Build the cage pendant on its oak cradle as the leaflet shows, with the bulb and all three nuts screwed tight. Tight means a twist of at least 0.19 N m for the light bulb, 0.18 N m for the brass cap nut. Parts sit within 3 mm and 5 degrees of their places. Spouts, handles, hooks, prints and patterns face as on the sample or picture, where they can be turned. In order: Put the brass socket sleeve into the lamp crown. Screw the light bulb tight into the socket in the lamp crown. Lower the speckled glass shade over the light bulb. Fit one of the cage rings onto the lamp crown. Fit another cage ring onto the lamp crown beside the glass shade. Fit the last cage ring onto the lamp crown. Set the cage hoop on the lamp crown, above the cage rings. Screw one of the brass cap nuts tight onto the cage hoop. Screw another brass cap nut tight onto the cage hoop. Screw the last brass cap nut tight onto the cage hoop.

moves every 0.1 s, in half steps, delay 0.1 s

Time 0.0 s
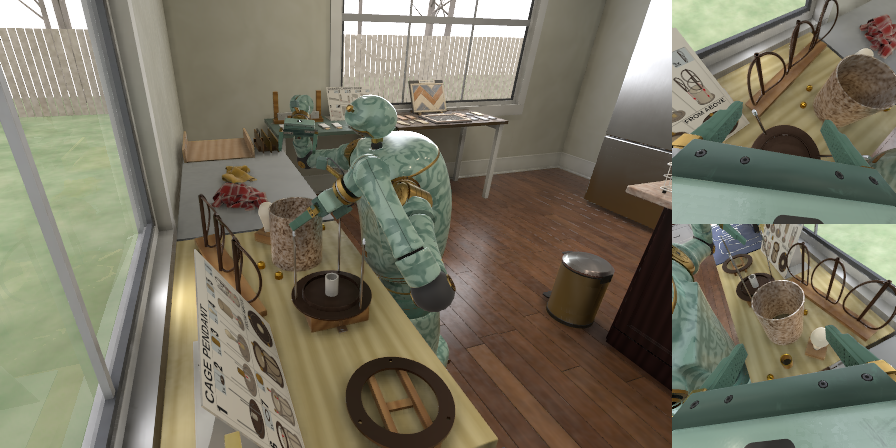C527 R464595582498559419400494498110e467626661 L482604464432568529547509588110e554623417

hold
R502496501 L502496501
R503488500e514482514 L503488500e513482500
R504478501e524464524 L504478501e523466500
R506468502499500502500e530454527 L506468502499500502500e526454500
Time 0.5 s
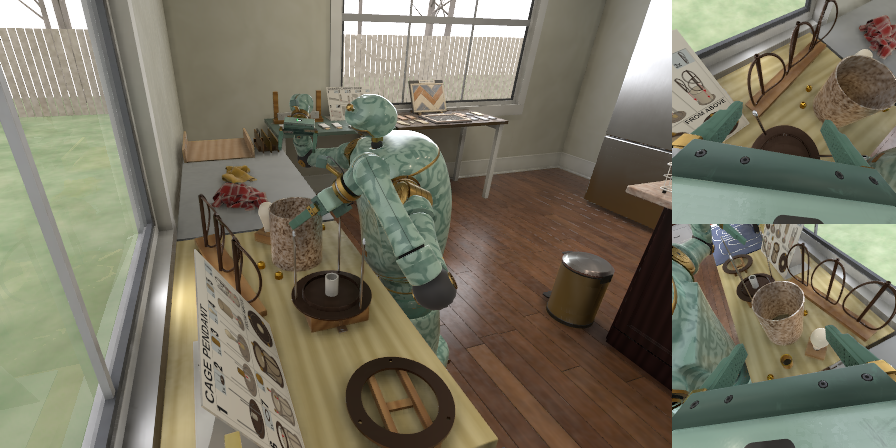C527 R464594582498559419400494498110e468624662 L482602464433568529547509588110e555621417

R504460501e526448521 L503460503e526446500
R500452500e525440517 L500452500e527436501
R503444500e521434515 L503444500e530426501
R502448501e521440512 L503448500e527432501
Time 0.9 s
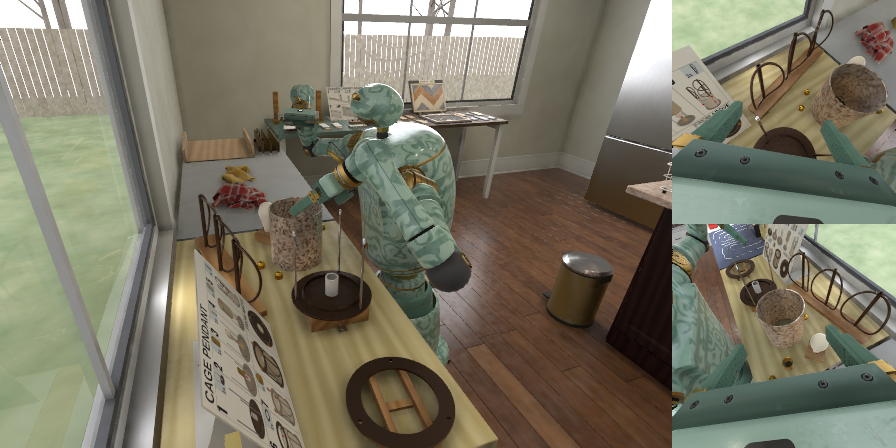C527 R465584583498559419400493498110e474613667 L483593464432568529547509588110e561609417

R502454501e520444511 L502454501e523438503
R500458500e518450509 L499458502e522442502
R500458500e516452505 L500458500e522442502
R502458501e516452505 L502458501e523442503
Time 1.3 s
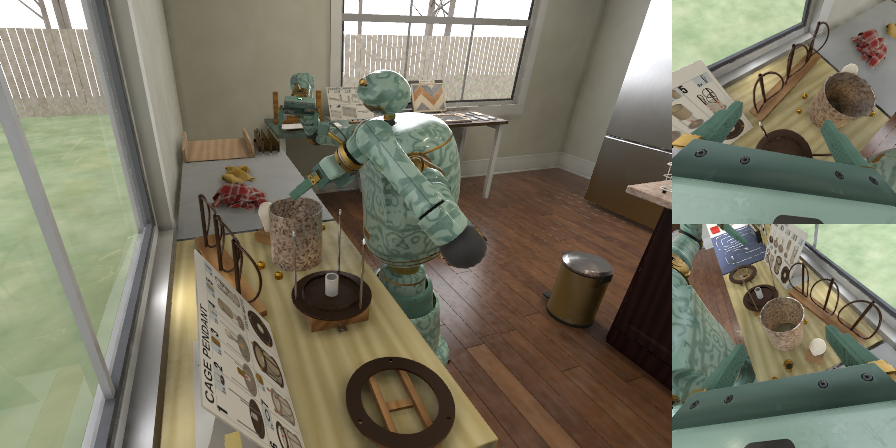C527 R465575583498559419400493498110e478601669 L483583464432568529547509588110e566595417

R502454501e516448505 L502456501e523436503
R500454500e515446504 L502454501e526430503
R500454500e515446504 L500452500e527426504
R500454500e515448504 L500452500e513440503
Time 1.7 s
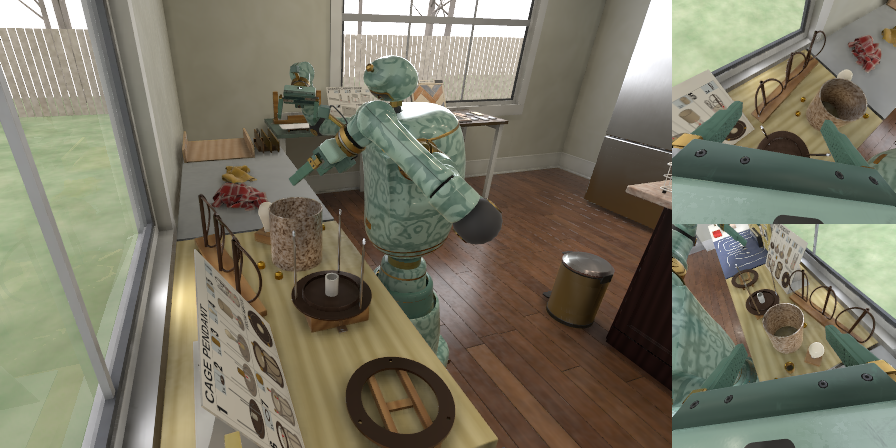C527 R465565583498559419400493498110e481590670 L483574464432568529546509588110e571581418

R500454500e513448503 L500454500e496460502
R500452500e512446504 L499454502e493466502
R500456500e512452504 L499458502e496466502
R500458500e510452503 L500458500e496464502
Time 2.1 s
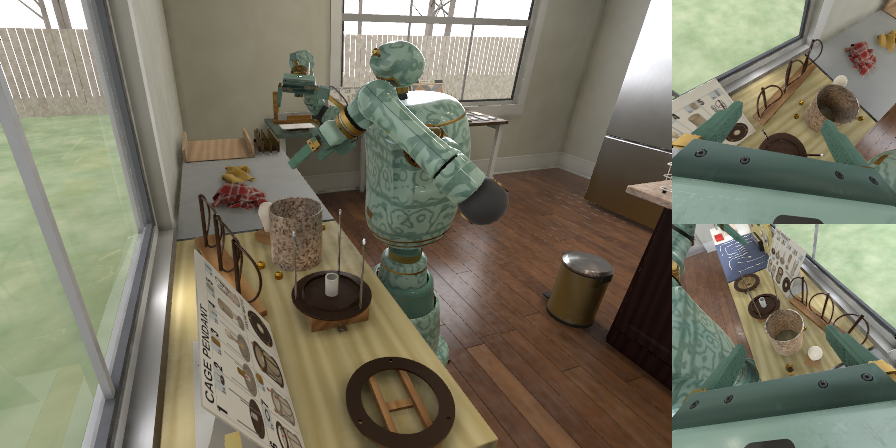C527 R465556583498559419400493498110e484579671 L483564464432567529546509588110e572570418

R500462500e509456502 L500460500e496468502
R500464500e509460502 L500464500e497470503
R500462500e509458502 L500464500e500466503
R500462500e509458502 L502462501e499466502
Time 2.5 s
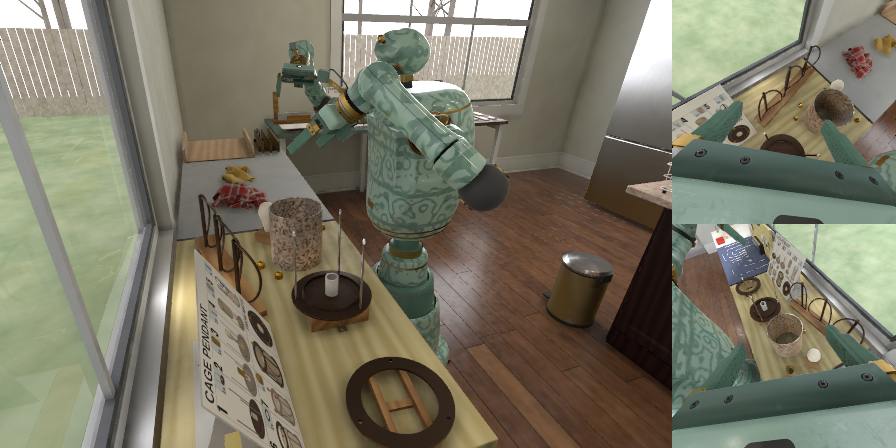C527 R465548583498559419400493498110e486570671 L483556464432567529546509588110e571563419

R502462501e509458502 L502462501e497468503
R500458500e509454502 L500458500e497464503
R500456500e509450502 L498456499e499458502
R500462500e509456502 L500462500e500460503
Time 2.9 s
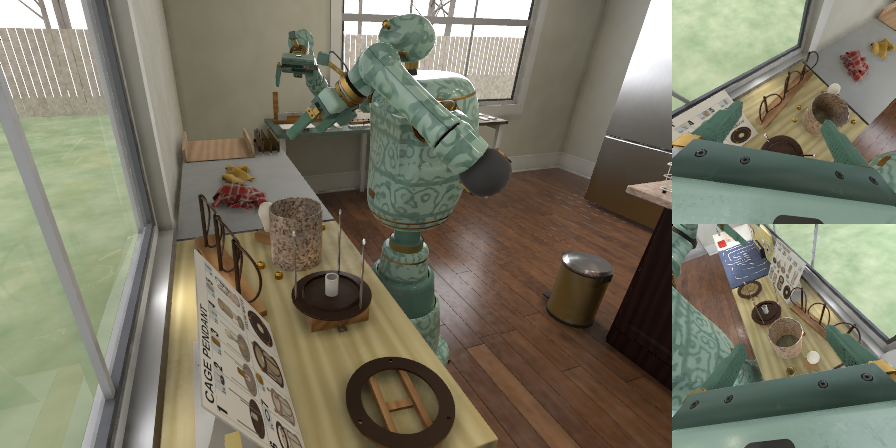C527 R464539583498559419400493498110e487560672 L483548464432567529546509588110e570556419

R500466500e512458504 L500468500e506460502
R498474499e513462506 L500474500e509462502
R500484500e509472505 L500482500e507472501
R500494500e503488503 L500494500e502488501
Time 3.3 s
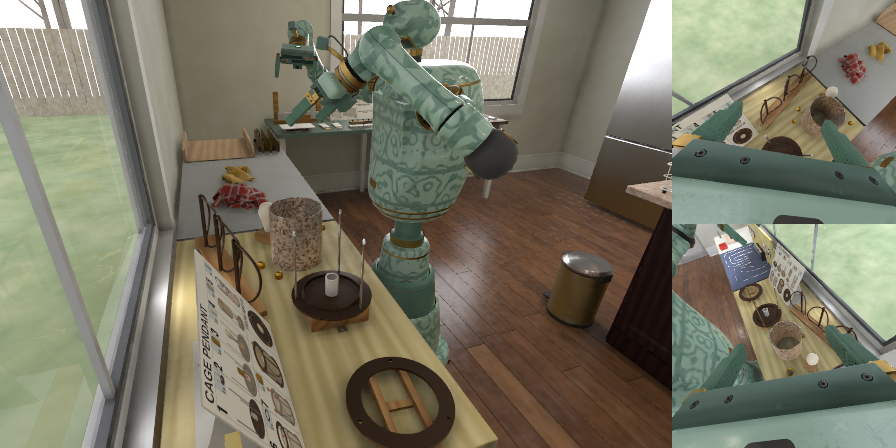C527 R464533582498559419400493498110e490551672 L483542464432568529546509588110e571548420

Le500498500
hold
L502496501500502500500
hold
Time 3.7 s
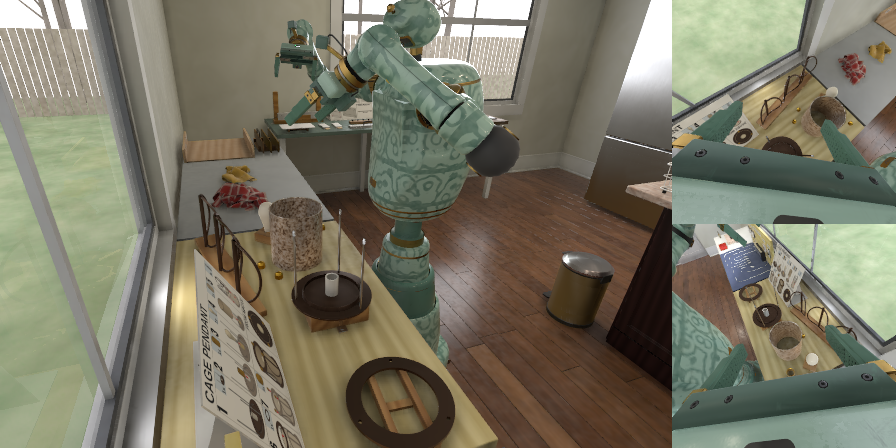C527 R464533582498559419400493498110e490550673 L482541464432568529546509588110e572546420

B500500501
L500500500 B498501507
R500498500501500498500 B496503519
B493504533
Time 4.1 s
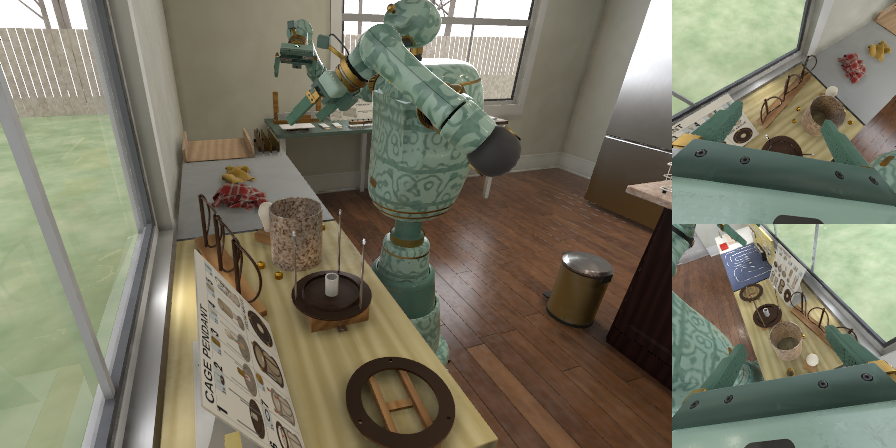C527 R464533580500559419400494496110e488550671 L485541462432568528545509589110e576546420

R505498497500500500500 B490506546
B487508557
B485509565
B483509572
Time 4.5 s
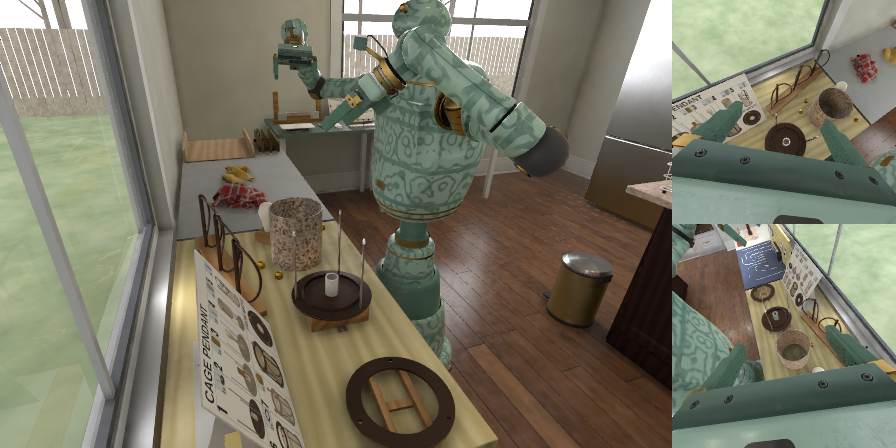C527 R467533565510559420402494483110e481550660 L504541450429568518533509594110e594546420

R501498502 B482509577
B482510578
B483510577
B484509572
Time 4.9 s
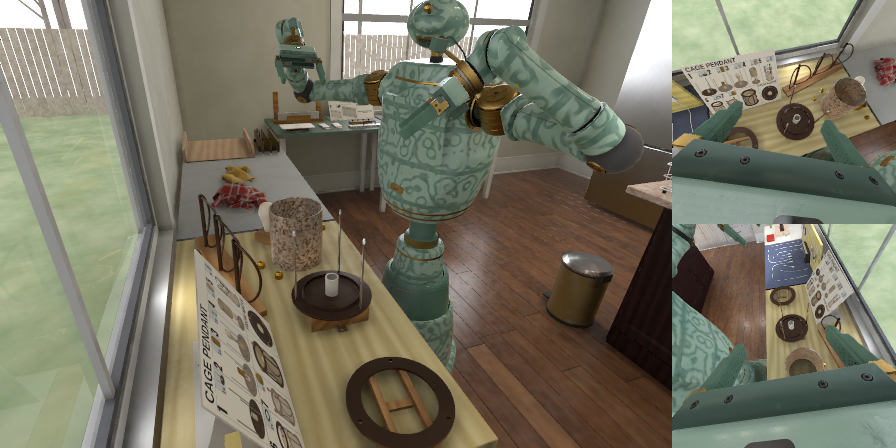C527 R478533538530559425409494459110e466550631 L542541436426568500509509599110e641546431

B485508567
B487507557
B489507548
B492505534
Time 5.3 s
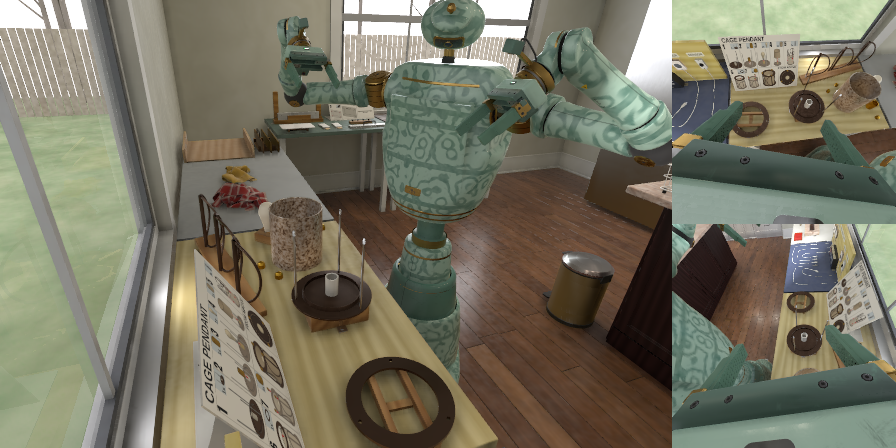C527 R489533523541559431417494445110e462550615 L568541432427567488493509599110e664546441

B495503521
hold
hold
hold
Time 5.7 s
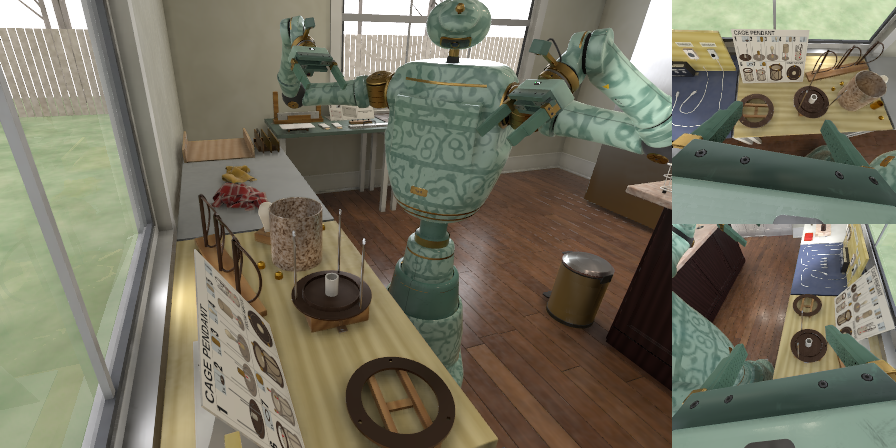C527 R493533518545559433420494441110e461550606 L576541432428567485488509599110e675546448

hold
hold
R498518507502502501460
R492542517505506503460
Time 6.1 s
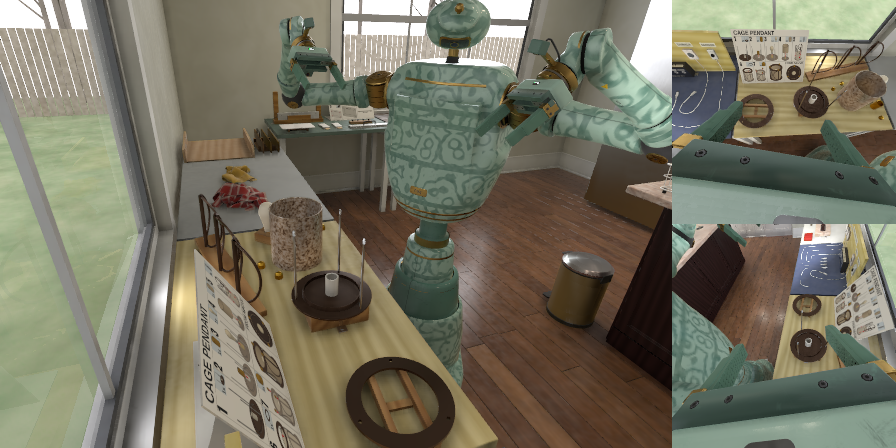C527 R492533518545559433420494441107e461550607 L576541432428568485488509599110e674546447

R486566531507508502477
R481582545507508502500
R477592552507508502500
R480594554507508504500
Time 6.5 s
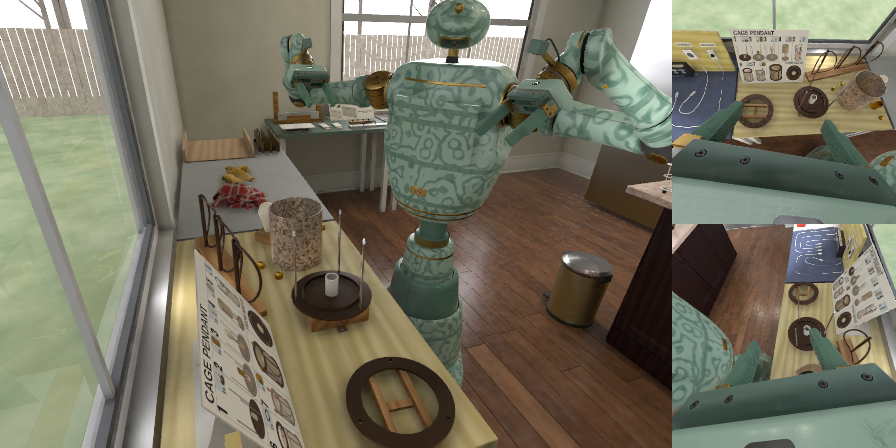C527 R489548525540563433417495445069e466551621 L576541432428568485488509599110e674546447

R480592554509508504500e576358601
R478592554509508504500e569380566
R474592555507510502500e553430541
R474594555507510502500
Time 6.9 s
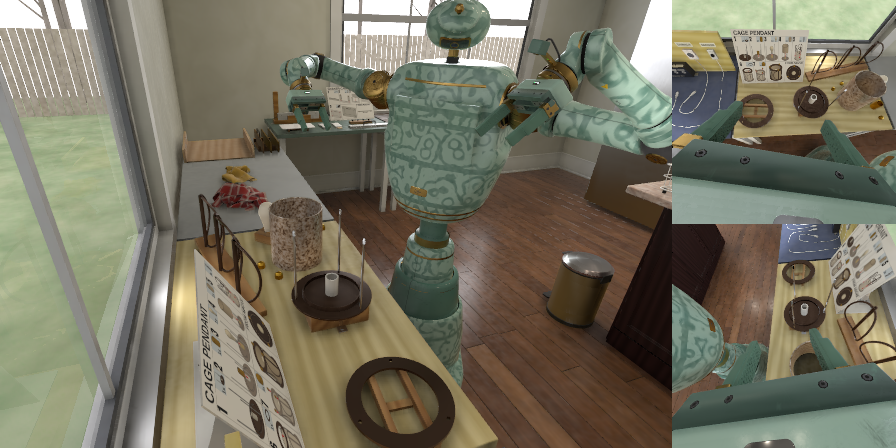C527 R485568537535568435414496449069e480528642 L576541432428567485488509599110e674547447

R476594555507508502500
R478596554509508504500
R479594550509508504500
R480596547509506502500
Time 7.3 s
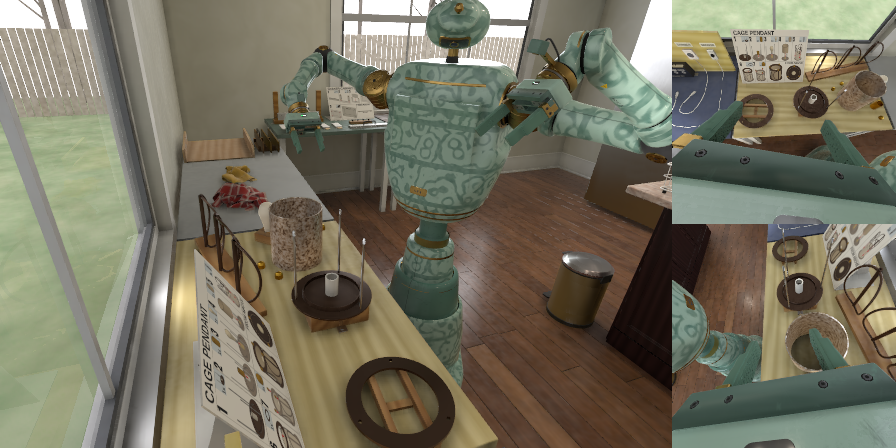C527 R480588548530571436411497454069e486522646 L576541432428568485488509599110e674546447

R480596547507506502500
R480598547507508502500
R481598545507508502500
R483600542507506502500
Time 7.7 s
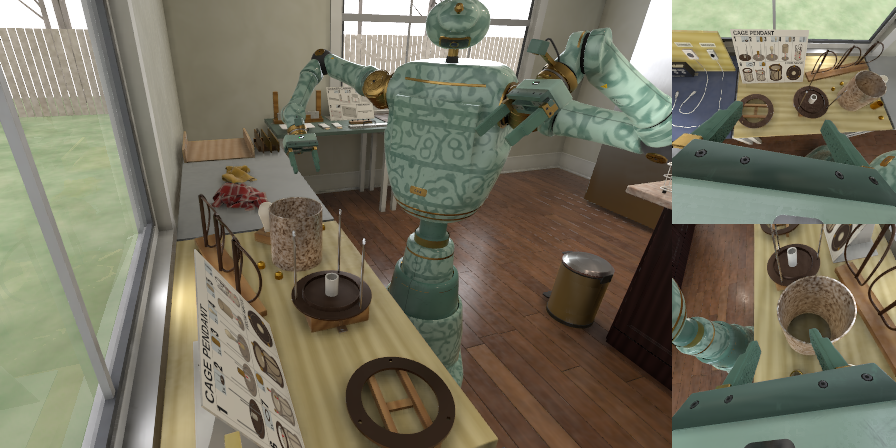C527 R476608558526574438409498459069e485525646 L576541432428568485488509599110e674546447

R484602538506506500500
R485602535506506500500
R486604533507506502500
R489604528507506502500
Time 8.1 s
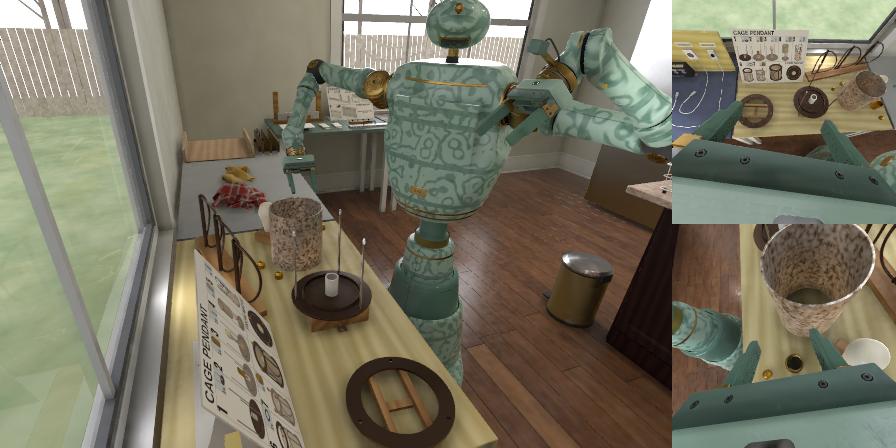C527 R473630566524577440407499462069e481533644 L576541432428568485488509599110e674546447

R491604521507506502500
R494598516504506501500
R497572511502504501500
R498544507502502501500
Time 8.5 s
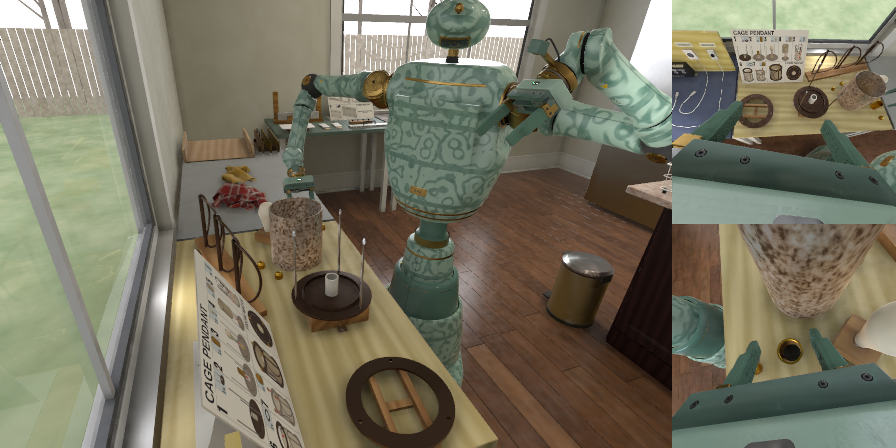C527 R471652570521579442406500466069e476548638 L576541432428568485488509599110e674546447

R501522504
R501510502
R500504500
hold
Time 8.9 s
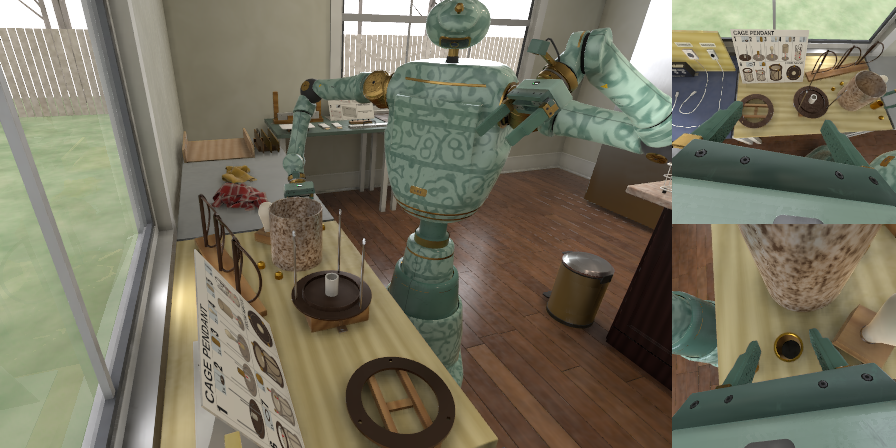C527 R471656571521579443406500466069e475550637 L576541432428568485488509599110e674546447

hold
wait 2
R499514496
R498528494
R499540496
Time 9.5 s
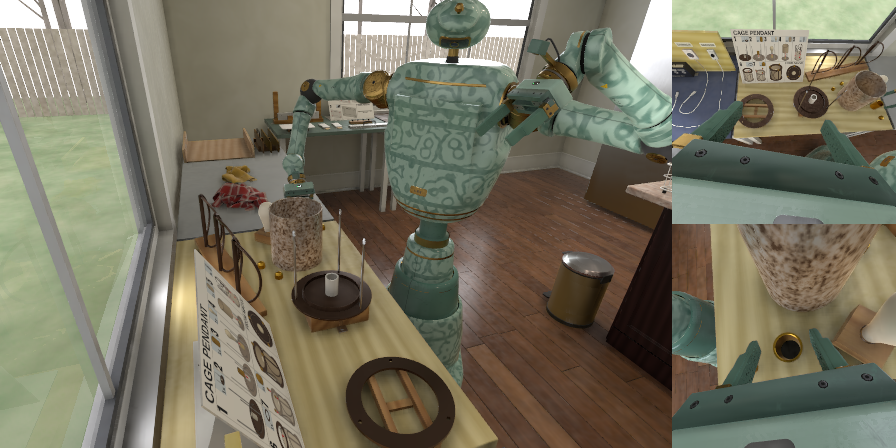C527 R471657570520579443406500466069e475551636 L576541432428568485488509599110e674546447

R499542498
R500540500
R501532502
R500518500
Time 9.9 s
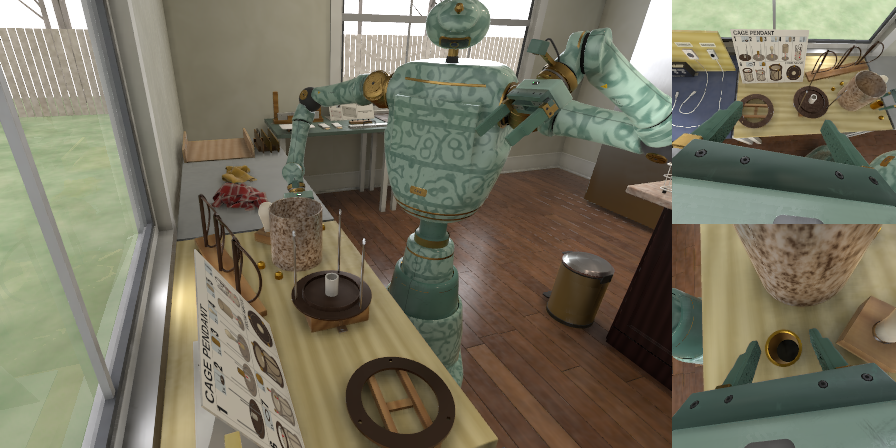C527 R471665570521579443406500466069e474558633 L576541432428568485488509599110e674546447

hold
hold
R501498502500500500460
R501500502500500500460
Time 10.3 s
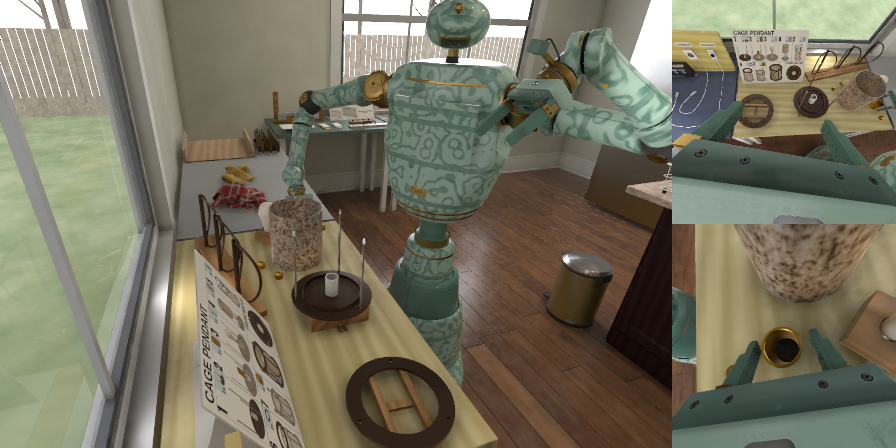C527 R471667570521579443406500466069e474560632 L576541432428568485488509599110e674546447

R500500500500500500460
R500500500500500500460
R500500500500500500490
R500500500500500500490
R500500500500500500490
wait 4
R501478502
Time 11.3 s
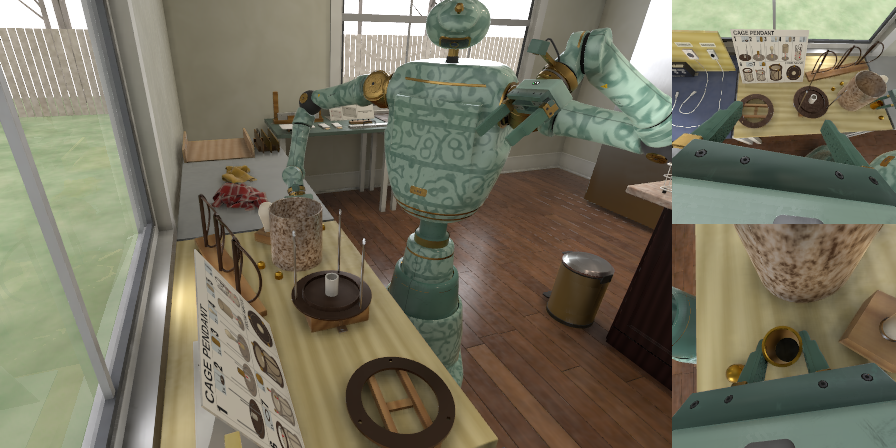C527 R471667570521579443406500466043e474560632 L576541432428568485488509599110e674546447

R501452502
R502420499
R501396498
R500384500
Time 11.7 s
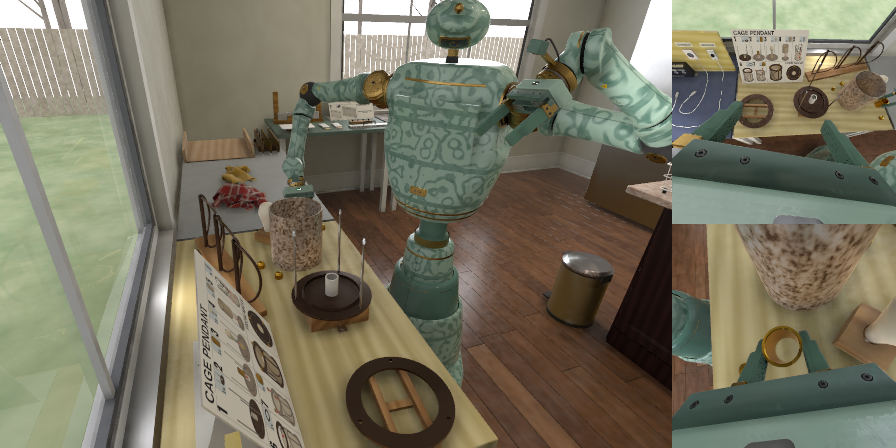C527 R471655570520579443406500466043e475553636 L576541432428568485488509599110e674546447

R500384500
R501384496499504498500
R499384488499508498500e535428528
R497390468498514501500
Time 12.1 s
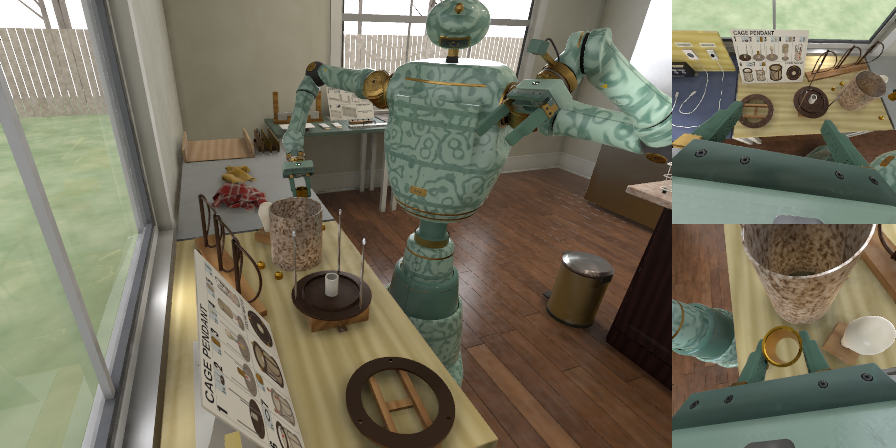C527 R470631569519580443405500468043e480535643 L576541432428568485488509599110e674546447

R493400446498522501500
R491418426500528500500
R491432409499530498500
R494450404499528498500e465490458
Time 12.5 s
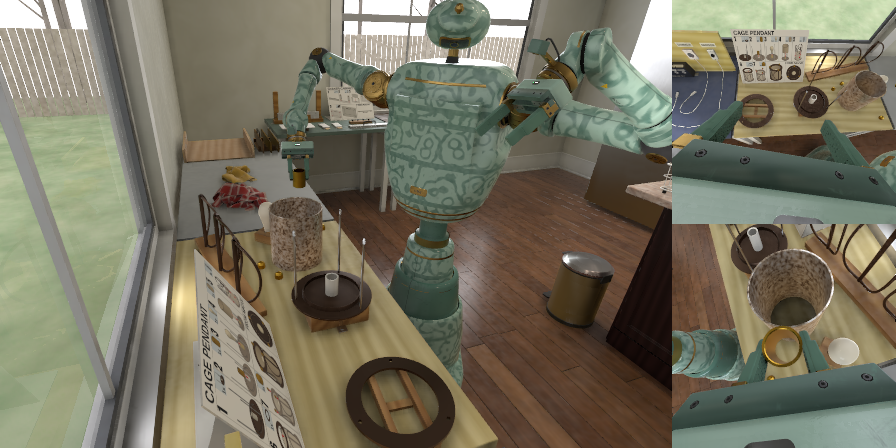C527 R469612557509580440401499484043e483523644 L576541432428568485488509599110e674546447

R496460405498526499500e464522467
R497468409498526499500e465566479
R498474413498526501500
R493480417498528501500e480694481
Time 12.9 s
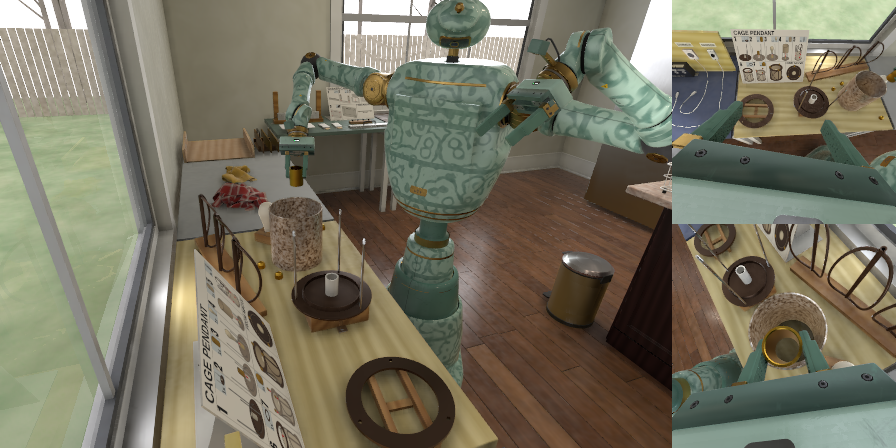C527 R468604537499580440400500502043e476527637 L576541432428568485488509599110e674546447

R493482410496532501500e488720443
R500482398498532501500e482680391
R510486387500534500500e476628357
R517490383500534500500e477578346
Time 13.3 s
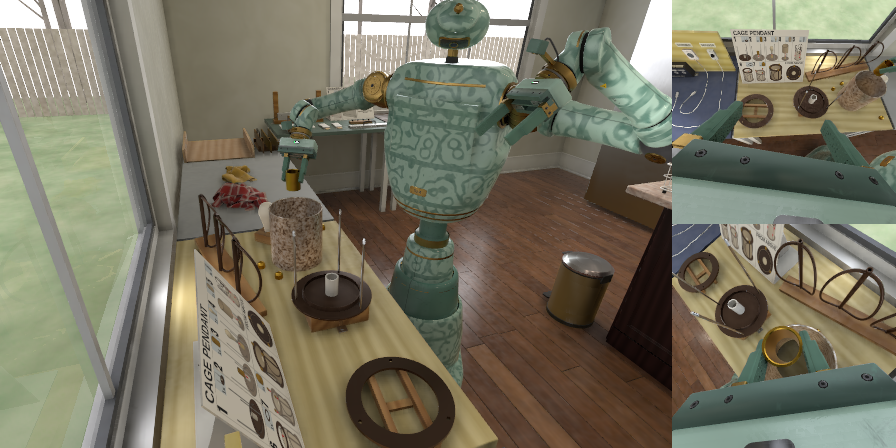C527 R467601518484579440403500525043e472567625 L576541432428568485488509599110e674546447

R522494396500530500500e471516367
R522496417501524502500e458446395
R520500432501522502500e454406411
R521506434500524500500e464392402
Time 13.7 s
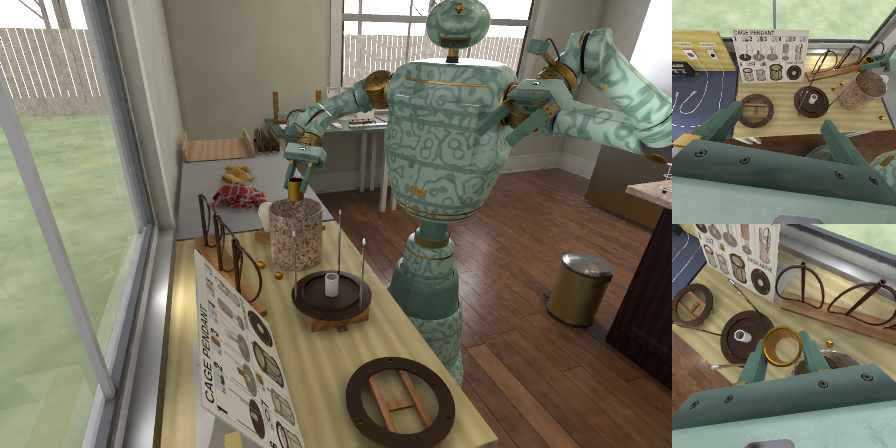C527 R471600497472579445411499545043e465572597 L576541432428568485488509599110e674546447

R525510428500528500500e480394385
R531512425500532500500e502408368
R539516425502536499500e524428358
R546522427502538499500e545456358
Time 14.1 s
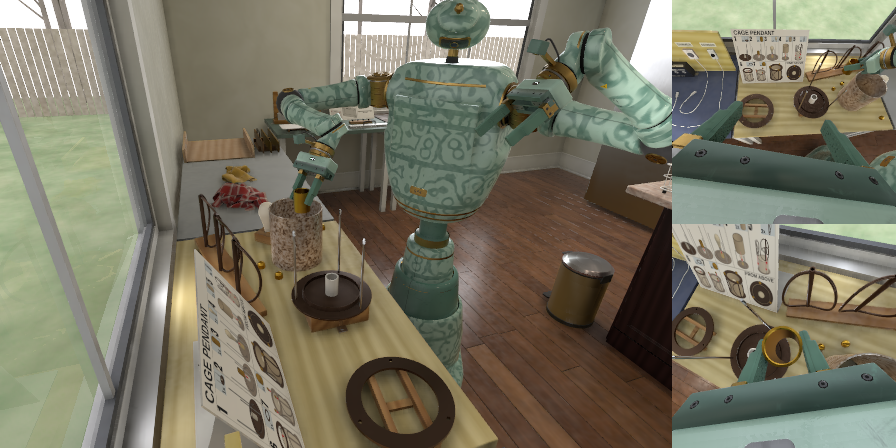C527 R477603482461578452422500563043e461552574 L576541432428568485488509599110e674546447

R552526433500540500500e560474367
R556532441500540500500e570480378
R557540451500538500500e575486391
R555548459500538500500e582496402
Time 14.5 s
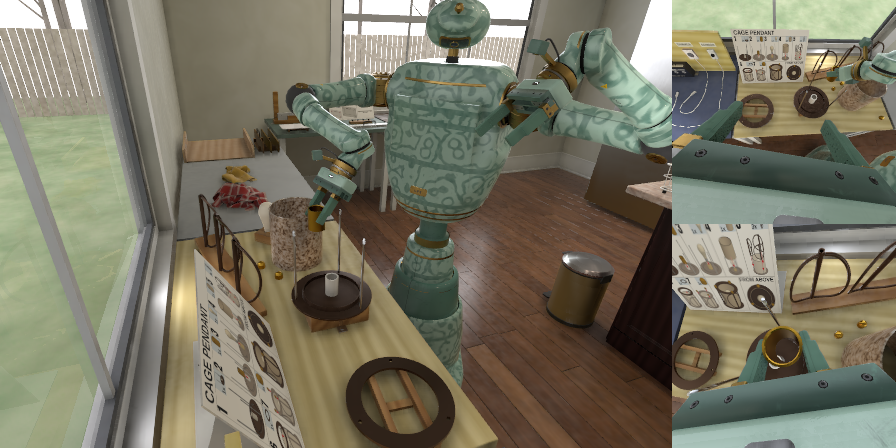C527 R488609468449579465443499582043e473544546 L576541432428568485488509599110e674546447

R546562472500538500500e584506416
R535574484500534500500e580516432
R519590493498520501500e556538461
R508594500e534558482
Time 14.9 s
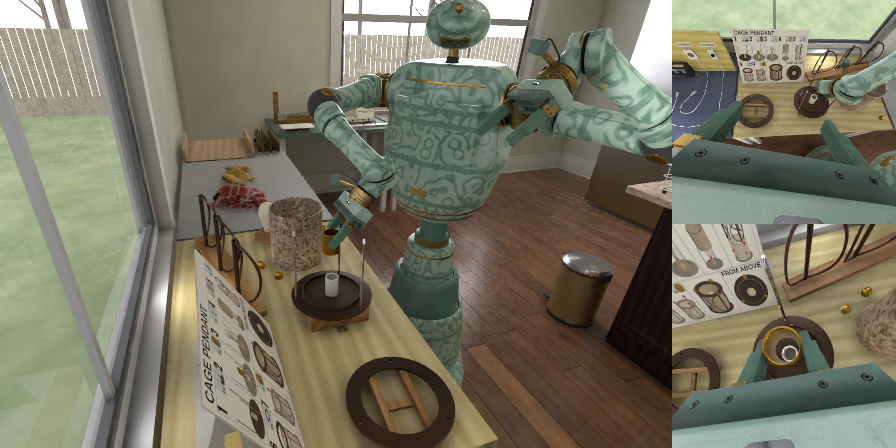C527 R496624462441578480466499594043e490545528 L576541432428568485488509599110e674546447

R501572502499500498500
R501544502
R501522502
R501510502
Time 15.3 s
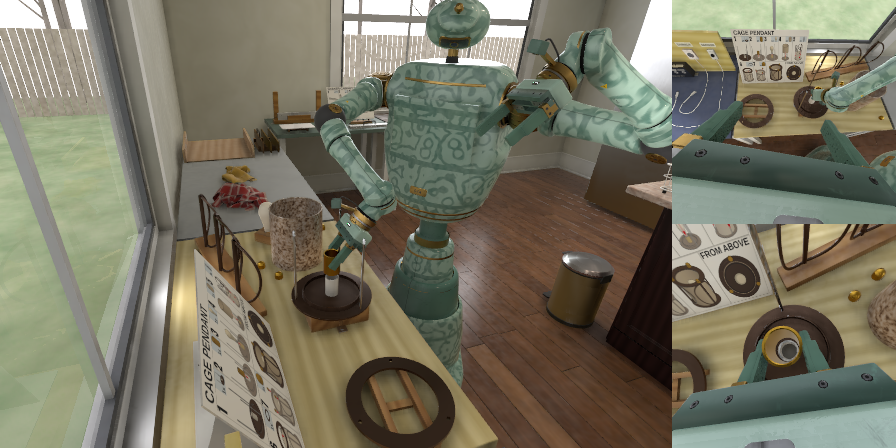C527 R497637462442579480467499594043e496555525 L576541432428568485488509599110e674546447

R501502502
R501500502
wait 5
R501498502
hold
hold
hold
R500502500
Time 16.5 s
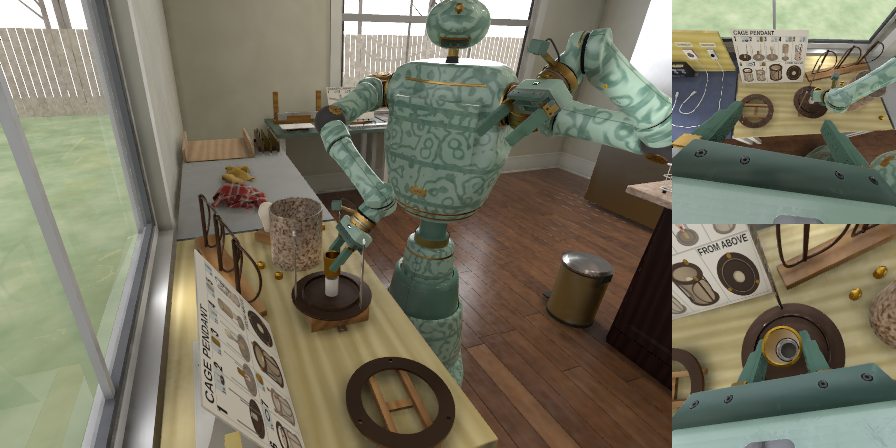C527 R497638463442579480467499594043e496556525 L576541432428568485488509599110e674546447

R500506500
R500508500
R500510500
R500510500
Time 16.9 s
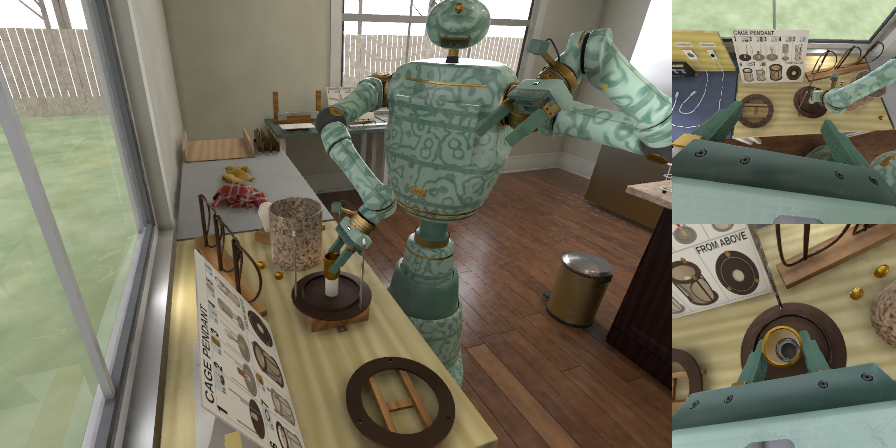C527 R497640462442579480467499594043e496557525 L576541432428568485488509599110e674546447

R501510502498498501500
R501508502
R501510502
R500510500
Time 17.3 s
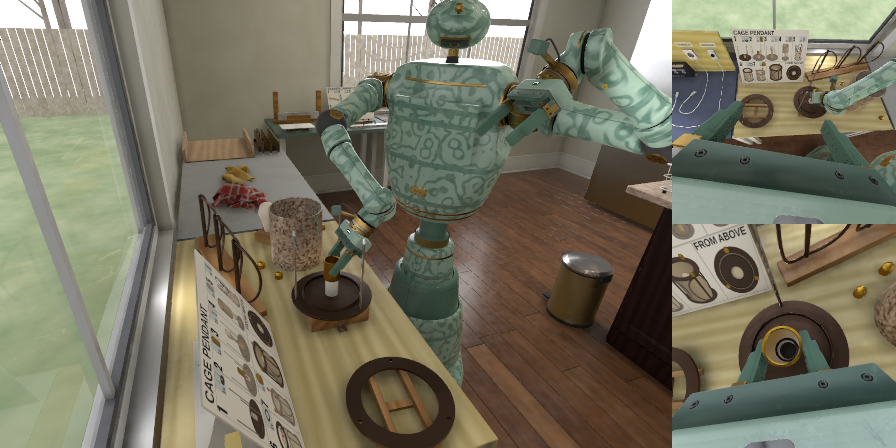C527 R497642462442578479466500594043e496559526 L576541432428568485488509599110e674546447

R500510500
R501508502
R501508502
R500510500
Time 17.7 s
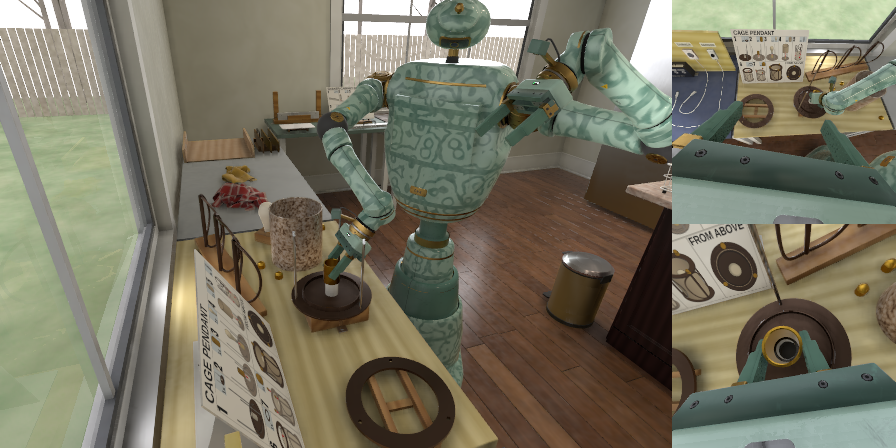C527 R497644462442578479466500594043e497561526 L576541432428568485488509599110e674546447

R500510500
R501510502
R501510502
R500510500
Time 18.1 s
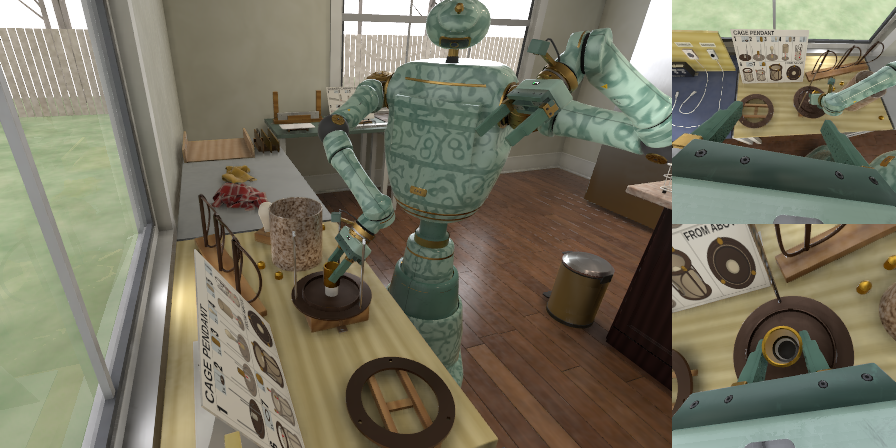C527 R497647462442578479466500594043e498563526 L576541432428568485488509599110e674546447

R500508500
R501508502
R501510502
R501510502
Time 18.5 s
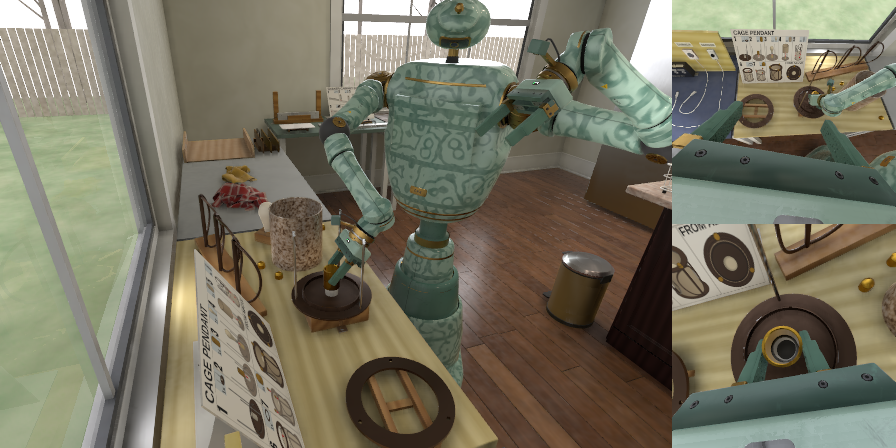C527 R497649462442578479466500594043e499564526 L576541432428568485488509599110e674546447

R500510500
R500510500
R501510502
R501510502
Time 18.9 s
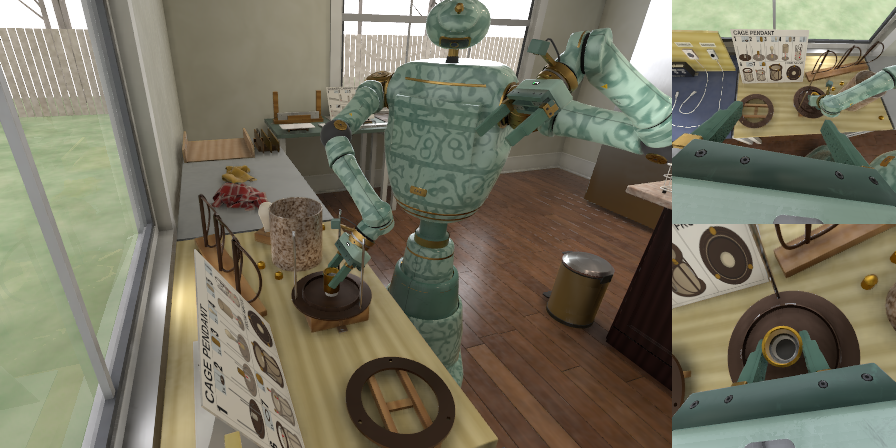C527 R497651462442578479466500594043e500566526 L576541432428568485488509599110e674546447

R501510502
R500508500
R500508500
R501506502
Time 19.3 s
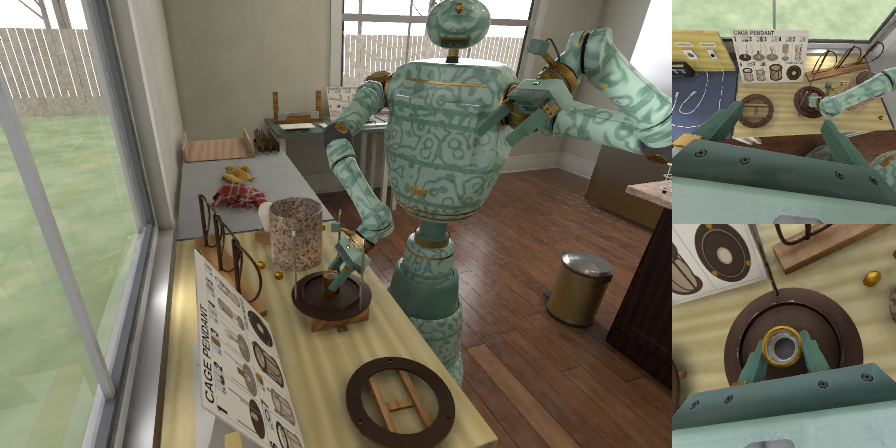C527 R497654462442578479466500594043e501568526 L576541432428568485488509599110e674546447

hold
hold
R500500500500502500516
R500502500
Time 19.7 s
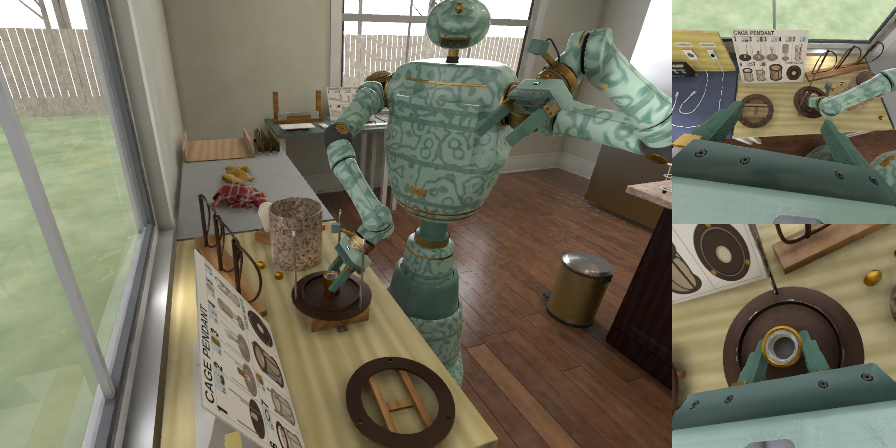C527 R497654462442578479466500594043e501569526 L576541432428568485488509599110e674546447

hold
hold
hold
R499484502
R499462502
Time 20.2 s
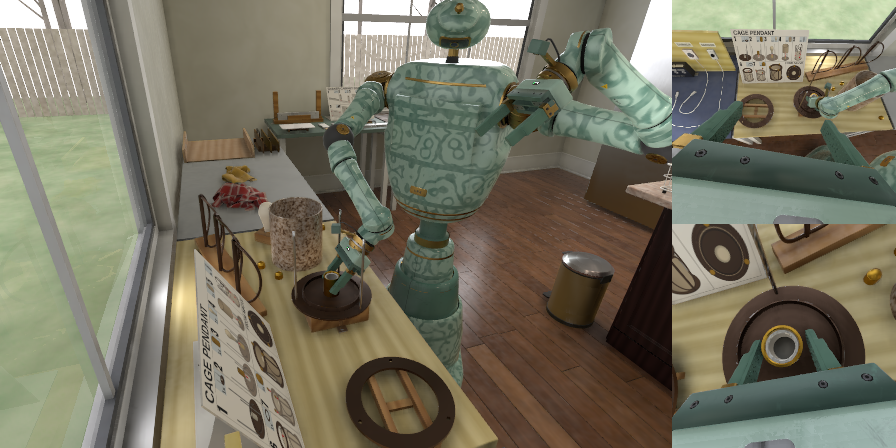C527 R497655462441578479467500594059e502569526 L576541432428568485488509599110e674546447

R500432500
R502406499500500500525e474414491
R500388500e476398490
R498382501
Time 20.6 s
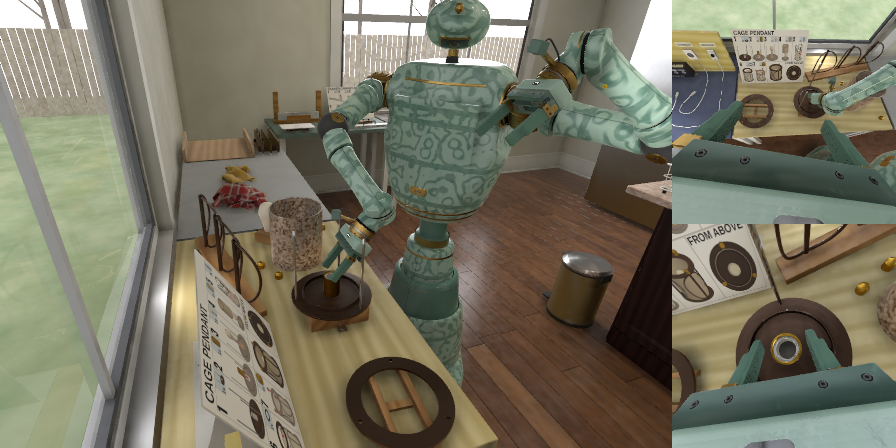C527 R497642462442578479466500594071e497558525 L576541432428568485488509599110e674546447

R497394505501496498500
R493410512504488493500
R482434530506478490500
R467454553507472488500
